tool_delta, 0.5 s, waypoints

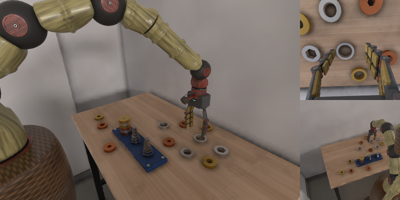R 190 465 692, -1 100 0, -56 0 83, 76. Base. Camera 533, -2 41 91, 100 6 0

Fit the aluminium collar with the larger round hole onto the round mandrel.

R483484519501499500500
